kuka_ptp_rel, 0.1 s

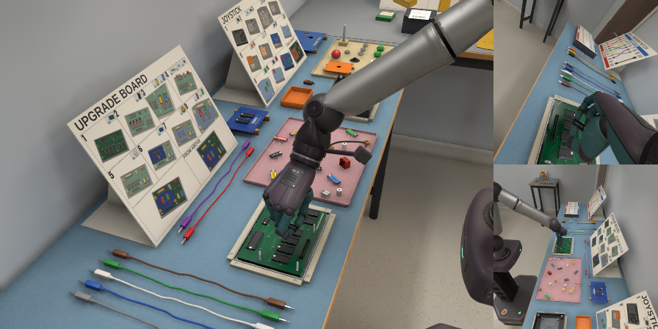R joints -9 21 4 106 48 43 -94, 473 203 55, 0 0 -100, 28 96 0, 5, tips 18 32 107, 19 59 108, 6 45 63, -10 43 56, -22 41 51. Torso joints 595. Base. Camera 276 859 693, 33 -75 -57, -92 -39 -3

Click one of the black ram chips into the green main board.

PTP_REL {A1 -0.83, A2 1.76, A3 0.45, A4 -1.87, A5 -1.37, A6 1.06, A7 -0.54}
GRIP(0.0)
